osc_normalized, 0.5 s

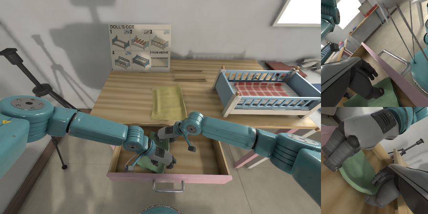R 462 -26 717, 14 -2 -99, 13 99 0, 34, tips 15 22 124, 21 71 125, 4 72 125. L 345 -10 719, 0 0 -100, 12 99 0, 34, tips 15 -22 125, 21 -72 125, 4 -72 125. Base. Head 0 49. Camera 165 0 1313, 66 0 -75, 0 -100 0

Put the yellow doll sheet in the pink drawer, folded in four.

[-0.003, -0.123, 0.113, 0.000, 0.000, 0.000, 0.29, 0.000, 0.000, 0.000, 0.000, 0.000, 0.000, 0.000, 0.000, 0.000, -0.001, -0.078, 0.120, 0.000, 0.000, 0.000, 0.29, 0.000, 0.000, 0.000, 0.000, 0.000, 0.000, 0.000, 0.000, 0.000, 0.000, 0.000, 0.000, 0.000, 0.000]
